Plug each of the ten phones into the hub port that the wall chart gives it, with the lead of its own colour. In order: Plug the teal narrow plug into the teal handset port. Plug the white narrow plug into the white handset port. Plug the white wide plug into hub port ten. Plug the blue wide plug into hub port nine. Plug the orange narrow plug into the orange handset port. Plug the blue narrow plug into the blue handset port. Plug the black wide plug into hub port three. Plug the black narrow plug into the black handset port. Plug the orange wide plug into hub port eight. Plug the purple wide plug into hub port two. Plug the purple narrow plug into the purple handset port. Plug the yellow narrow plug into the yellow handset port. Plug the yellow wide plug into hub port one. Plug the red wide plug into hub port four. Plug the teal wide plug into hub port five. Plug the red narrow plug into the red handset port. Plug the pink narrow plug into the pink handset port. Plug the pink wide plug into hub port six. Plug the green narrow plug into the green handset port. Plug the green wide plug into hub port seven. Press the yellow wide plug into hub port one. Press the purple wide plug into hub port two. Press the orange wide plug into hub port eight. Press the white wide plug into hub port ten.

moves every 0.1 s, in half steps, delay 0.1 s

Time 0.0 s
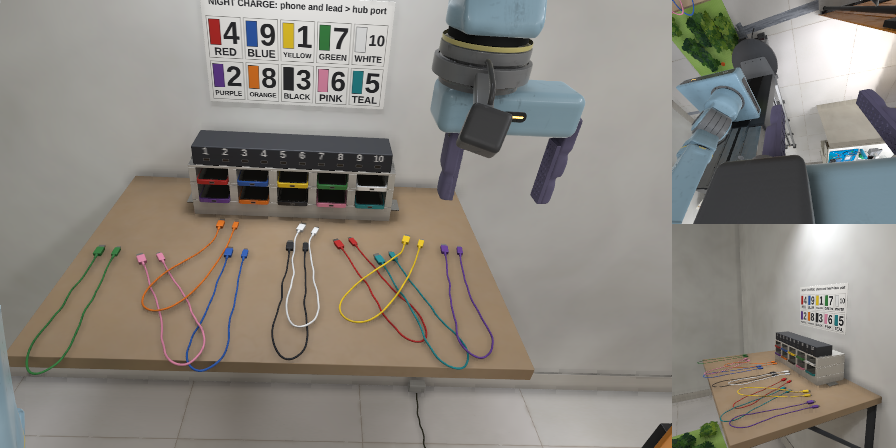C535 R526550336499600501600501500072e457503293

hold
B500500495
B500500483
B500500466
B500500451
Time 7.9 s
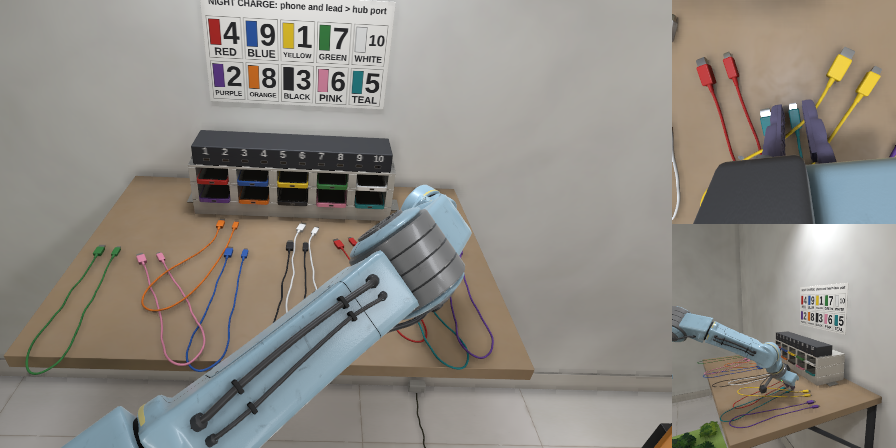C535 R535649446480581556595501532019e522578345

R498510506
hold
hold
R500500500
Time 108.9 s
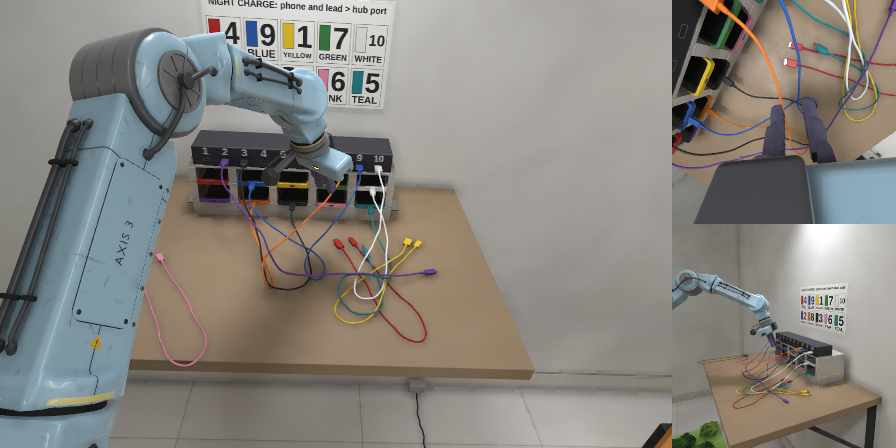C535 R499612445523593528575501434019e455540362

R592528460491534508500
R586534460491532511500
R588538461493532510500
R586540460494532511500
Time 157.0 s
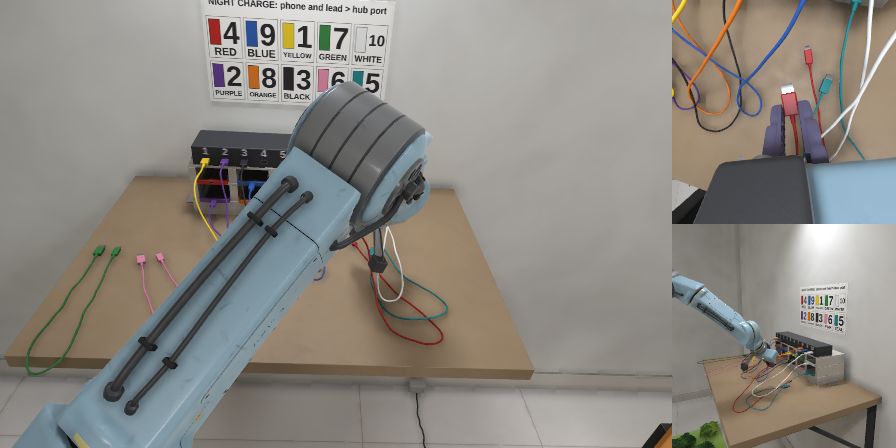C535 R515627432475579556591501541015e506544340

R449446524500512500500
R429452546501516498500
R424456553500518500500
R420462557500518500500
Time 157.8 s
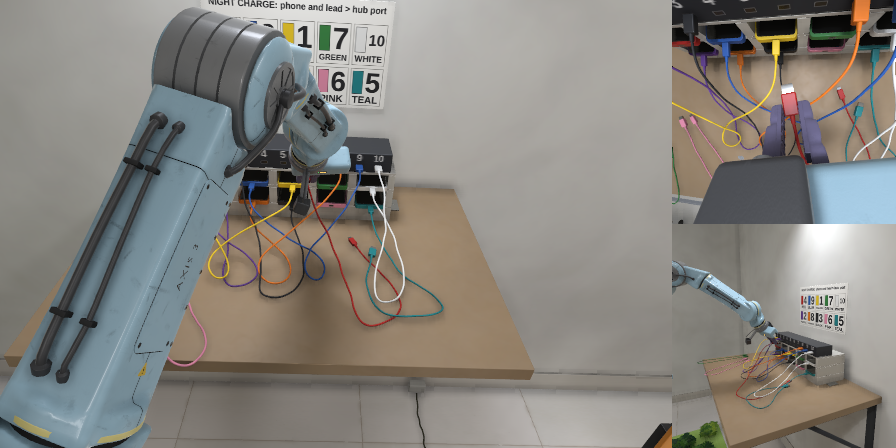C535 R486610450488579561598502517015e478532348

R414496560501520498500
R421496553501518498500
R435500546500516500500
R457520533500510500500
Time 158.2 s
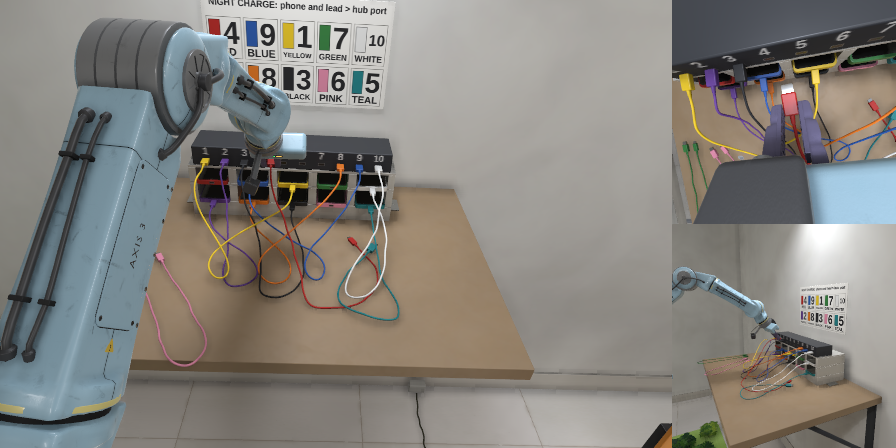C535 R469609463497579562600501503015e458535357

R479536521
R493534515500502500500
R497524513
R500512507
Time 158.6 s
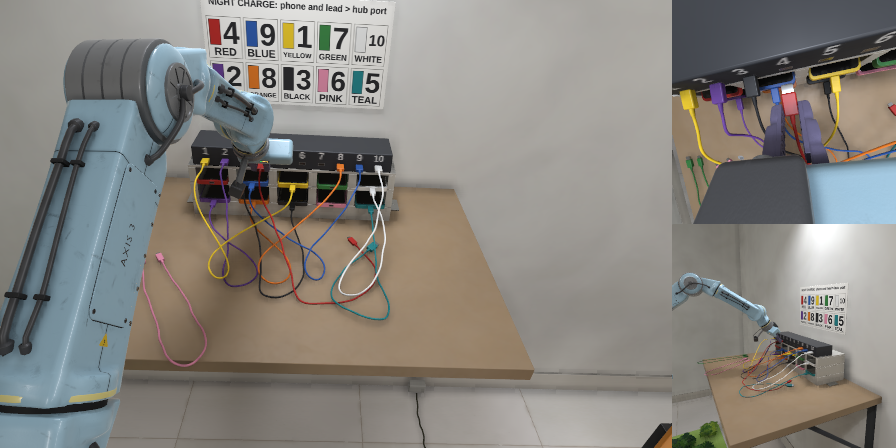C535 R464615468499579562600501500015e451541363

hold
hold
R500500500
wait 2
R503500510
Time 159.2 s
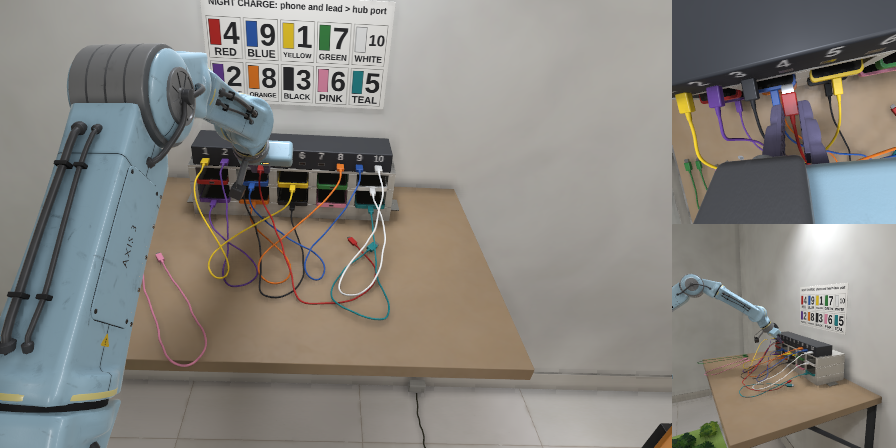C535 R464616468499579562600501499015e451542364

R503502520
R501502521
R501500516
R501498516
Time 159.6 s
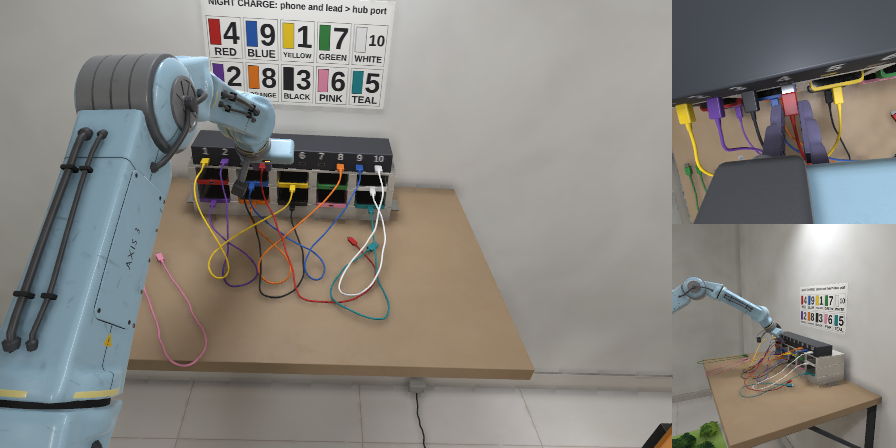C535 R465616472499579562600501500015e451545366

R500500520
R500500526
R499500527
R500500520
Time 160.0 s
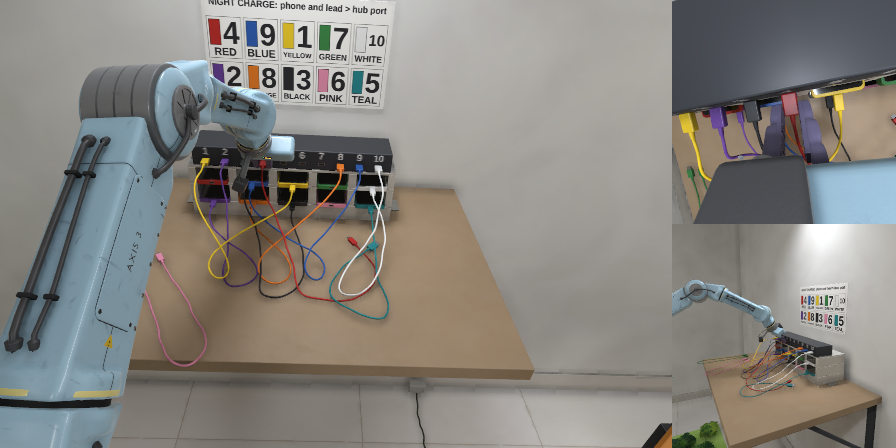C535 R465616474499580560600502499015e451548368

hold
hold
R501500508
R500500500506498499510
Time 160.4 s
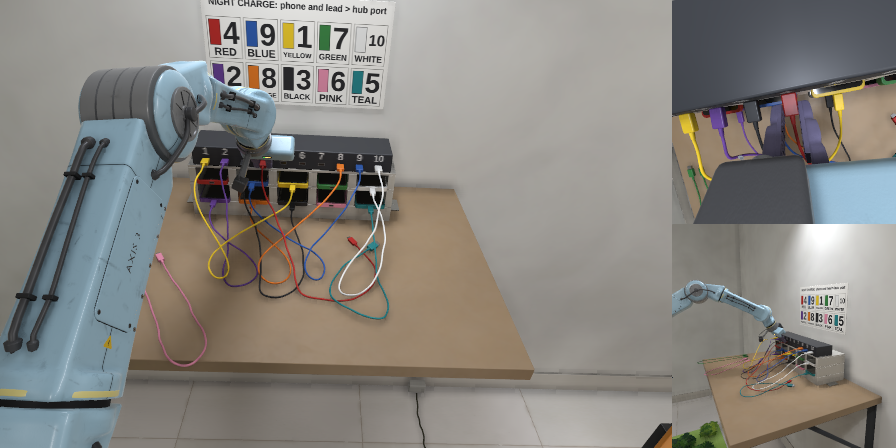C535 R465616474499580560600502499015e450549369

R500500500503498500508
R500500500503500500500
hold
R501498498
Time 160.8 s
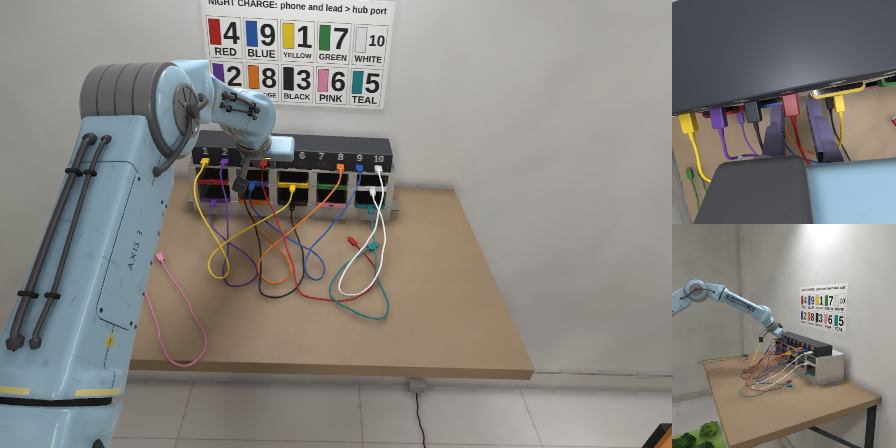C535 R465616474499579562600501499023e451548368

R499488492
R501476483
R510468470497500500500
R526470462493500500500
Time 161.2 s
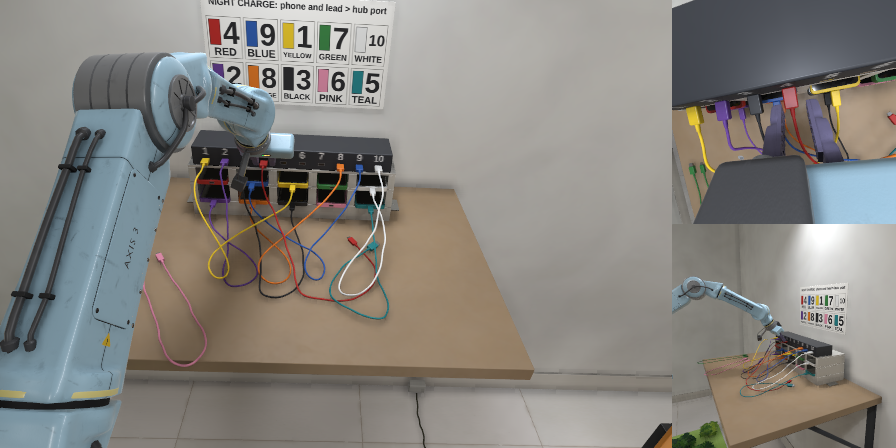C535 R465614472499579562600501499023e451545366

R553482455487502500500
R572496449483504499500
R581504447480504500500e530490488
R581506447479504501500e530494490
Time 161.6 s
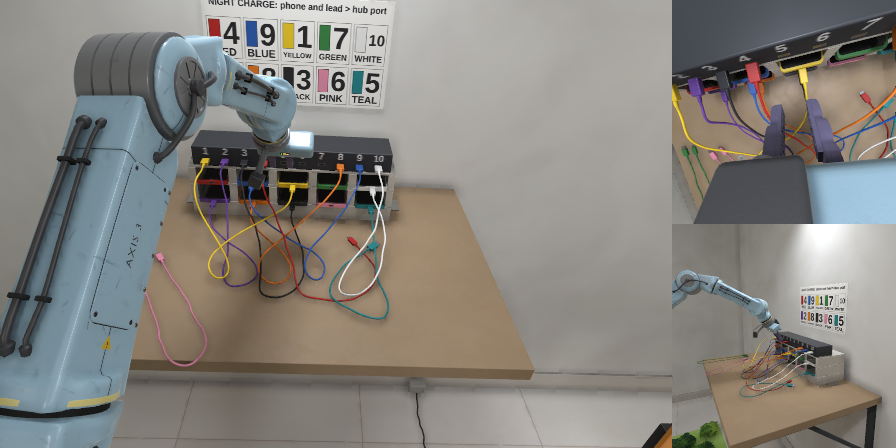C535 R477610461501584554600501497023e455539361

R583504448480502500500
R583504448480502500500
R583510445482504501500
R581516447482504501500
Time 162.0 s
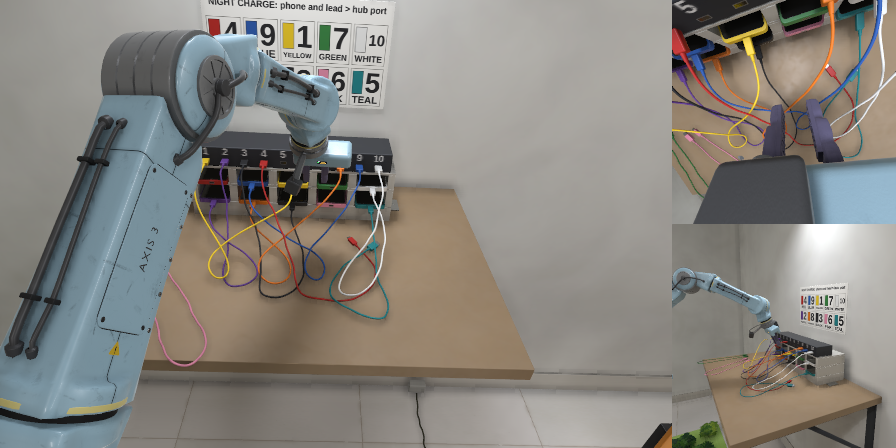C535 R495611449501591541600501495023e463538358

R580520448479504501500
R580522448479502501500
R577522449482502501500
R577522449482504501500
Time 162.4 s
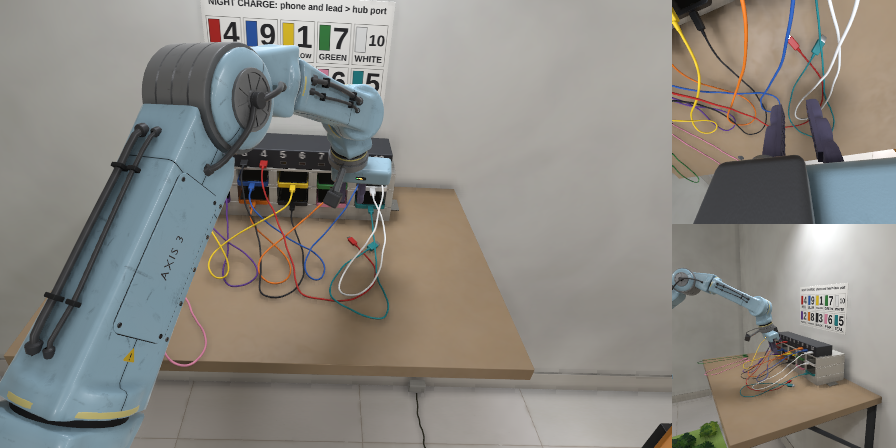C535 R512615438501596527600501493023e472540358

R567520456484504501500
R556516463487502500500
R539512472490500500500
R525508484494500501500
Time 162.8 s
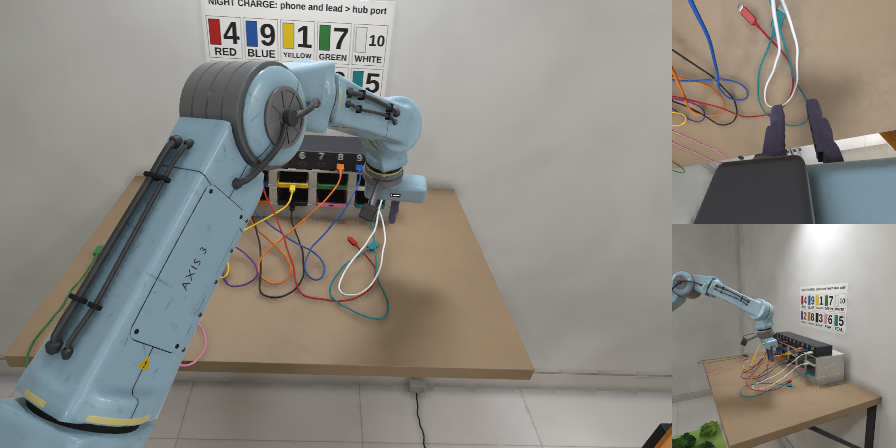C535 R526619428500599516600501490023e480543357

R510502493497500500500
hold
R500500500
hold
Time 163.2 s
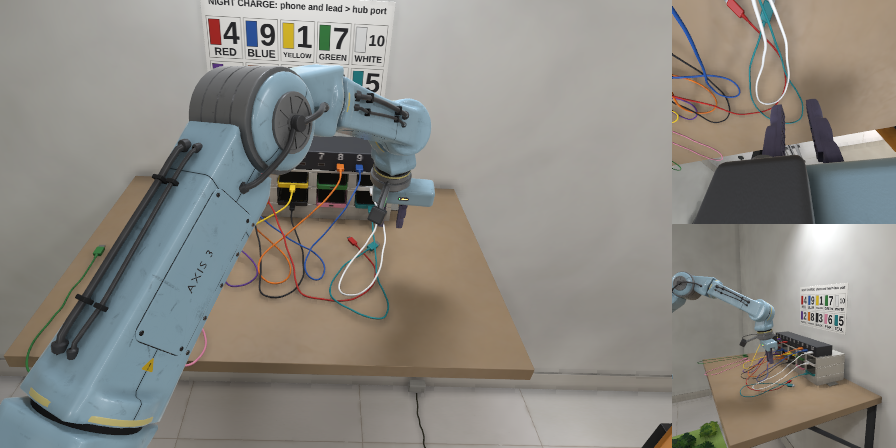C535 R528620427500599514600501491023e482544357

hold
hold
R494498505500510500500
R487494507500520500500
R475488513500534500500
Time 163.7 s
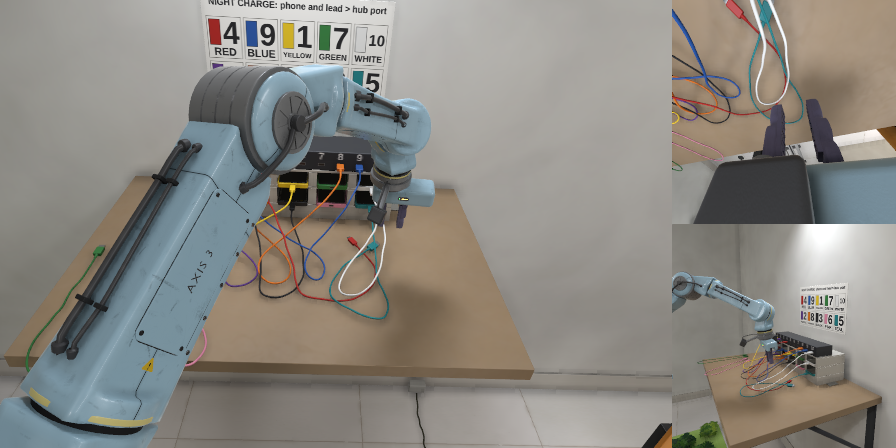C535 R528620427500599514599501488023e481544358

R467482517500546500500
R459478521500554500500
R461480521500554500500e445504519
R465482519500550500500e451506518
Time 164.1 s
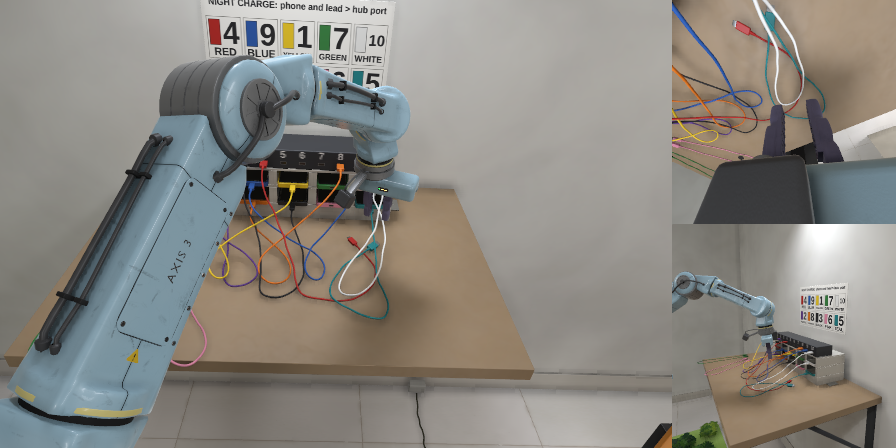C535 R521616431505599513590501457023e473543360

R469486517500542500500
R480490510500528500500
R488494506500516500500
R496498502500508500500
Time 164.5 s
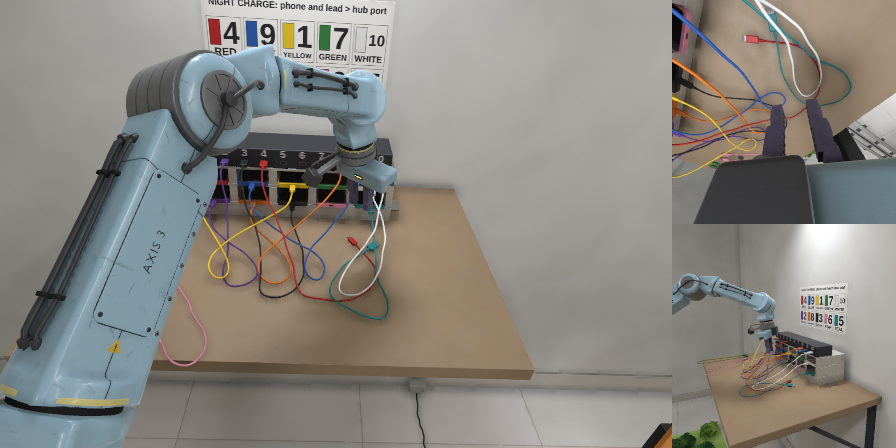C535 R515613434508599511573501432023e465544363

R497500500
hold
hold
hold
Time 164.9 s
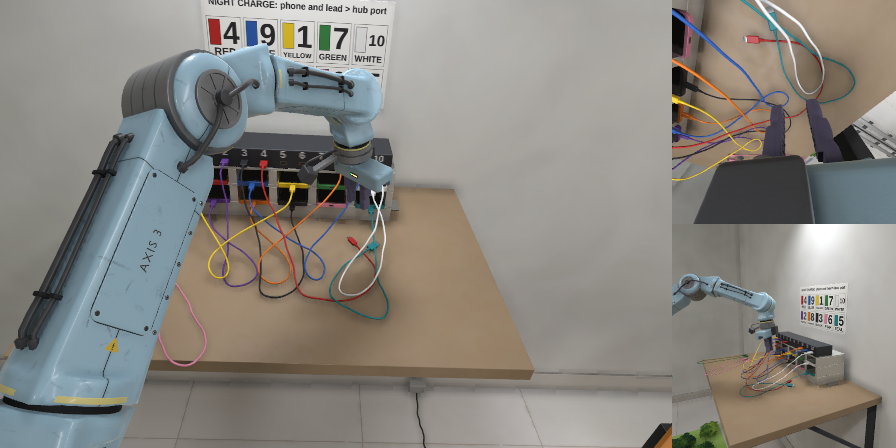C535 R514613434509599511570501428023e464545364

R494500501505498494483
R486500499513498487500
R473498499521496479500e441462478
R468498498528494474500e429456471
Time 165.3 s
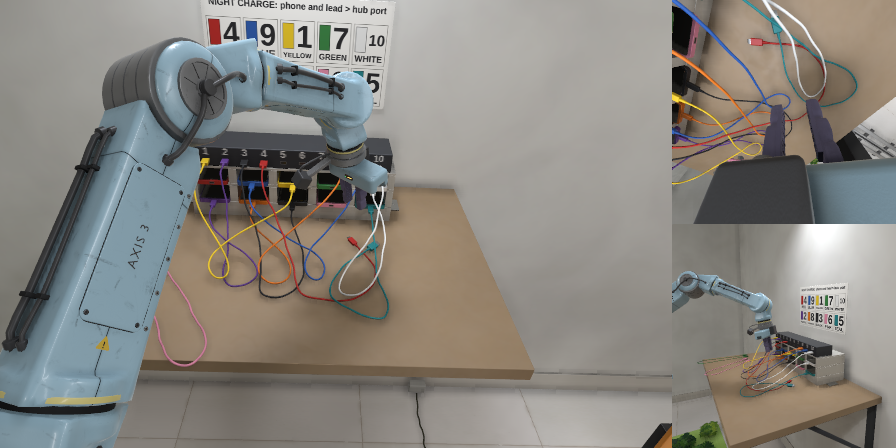C535 R512613434515597517571501429023e460542362

R467504500528494474500
R476508502524494478500
R493524510517496485500
R508542519
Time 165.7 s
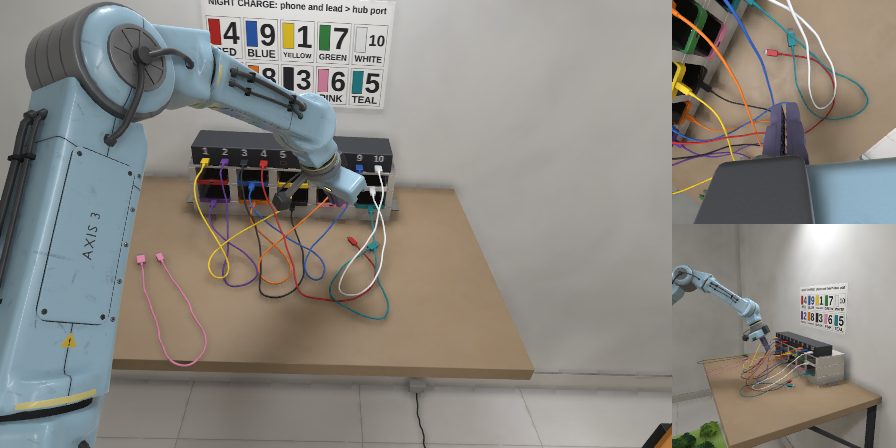C535 R506614435531588536574501433002e448534357

R520556526
R526560528
R524558528
R525560530
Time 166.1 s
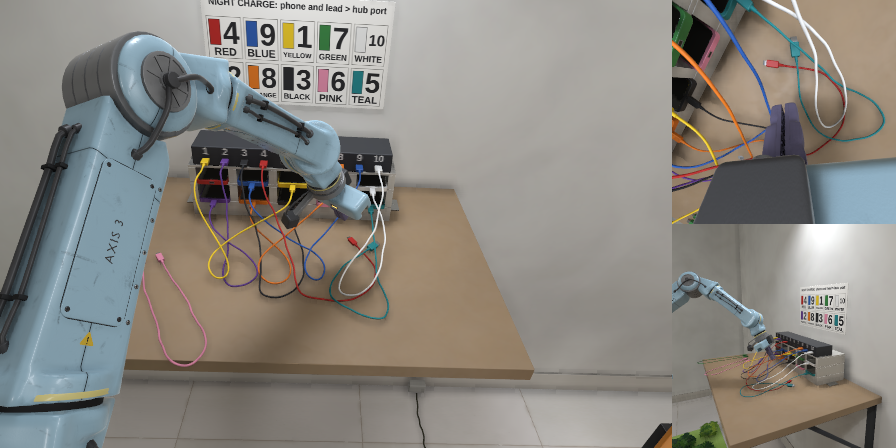C535 R510626440532587537574501433002e451541363

R525560530
R526560528
R525558527
R525560527
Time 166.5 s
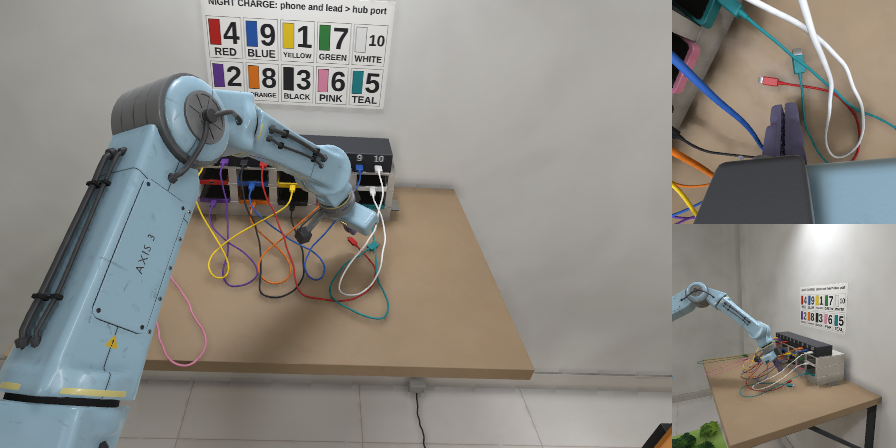C535 R516639446532587537574501433002e457553370

R527548524
R530532520
R533514516
R531504512501500498521
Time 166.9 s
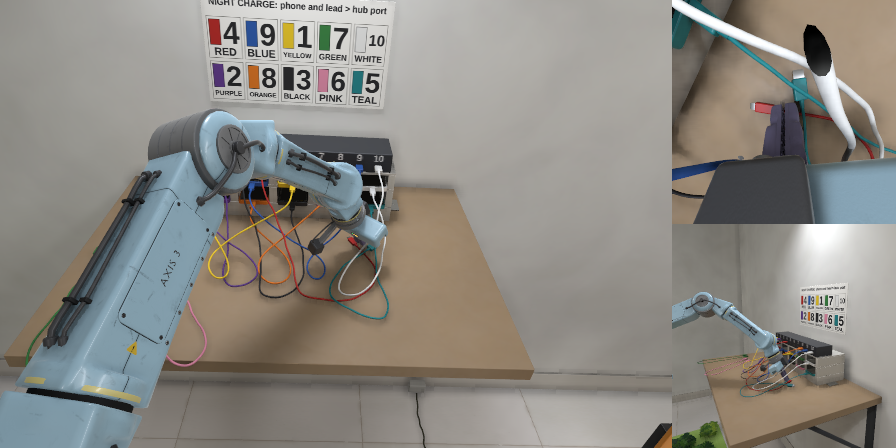C535 R522648451532587537574501433002e463564375

R522500507
R509500502
hold
hold
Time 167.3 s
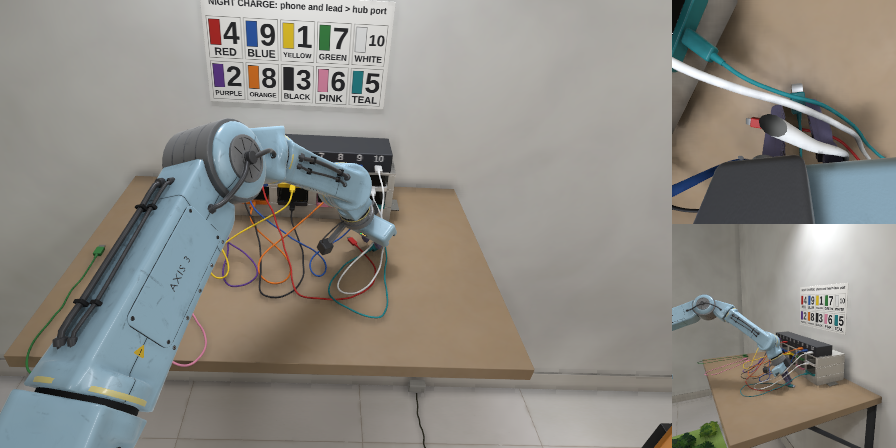C535 R526649452533587537574501433023e467567375

R500506500
R500516500
R500518500
R500516500
